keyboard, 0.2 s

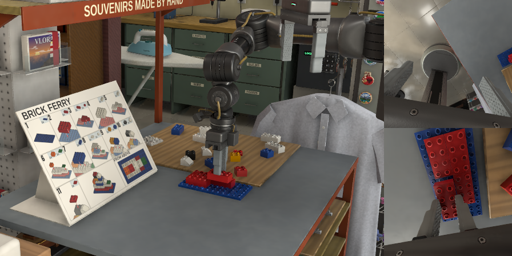R 96 570 1458, 0 100 0, 45 0 89, 24. L 217 191 1077, 0 100 0, -31 0 95, 110. Base. Camera 639, 1 30 95, 100 -3 0

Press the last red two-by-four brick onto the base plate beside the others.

R> r1 q1 x13
